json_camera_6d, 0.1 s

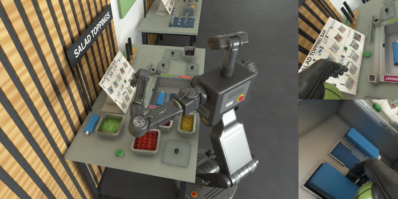R 278 10 1791, 13 73 67, -97 -3 23, 49, tips 15 14 125, 21 79 125, 5 78 126, -13 78 121, -27 74 109. L -51 -57 1408, 4 72 69, 41 62 -67, 96, tips 15 12 123, 21 -106 124, 4 -106 125, -13 -107 122, -28 -104 102. Base. Camera 2019, -5 -73 -68
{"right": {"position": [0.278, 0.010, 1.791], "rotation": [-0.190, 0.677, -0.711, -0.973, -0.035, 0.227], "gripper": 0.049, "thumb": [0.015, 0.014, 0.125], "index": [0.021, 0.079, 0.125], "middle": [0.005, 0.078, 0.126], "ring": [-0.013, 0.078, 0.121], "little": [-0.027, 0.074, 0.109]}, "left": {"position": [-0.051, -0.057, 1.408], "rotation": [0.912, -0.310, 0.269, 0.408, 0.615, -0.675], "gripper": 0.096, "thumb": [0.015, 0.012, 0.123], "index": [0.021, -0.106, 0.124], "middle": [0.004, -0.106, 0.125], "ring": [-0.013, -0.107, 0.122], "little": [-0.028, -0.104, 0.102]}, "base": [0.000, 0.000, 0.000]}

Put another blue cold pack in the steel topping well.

{"right": {"position": [0.278, 0.015, 1.796], "rotation": [-0.191, 0.677, -0.711, -0.973, -0.036, 0.227], "gripper": 0.034, "thumb": [0.016, 0.047, 0.117], "index": [0.021, 0.063, 0.122], "middle": [0.005, 0.067, 0.123], "ring": [-0.013, 0.074, 0.121], "little": [-0.027, 0.074, 0.109]}, "left": {"position": [-0.051, -0.057, 1.408], "rotation": [0.912, -0.309, 0.269, 0.407, 0.616, -0.674], "gripper": 0.096, "thumb": [0.015, 0.012, 0.123], "index": [0.021, -0.106, 0.124], "middle": [0.004, -0.106, 0.125], "ring": [-0.013, -0.107, 0.122], "little": [-0.028, -0.104, 0.102]}, "base": [0.000, 0.000, 0.000]}
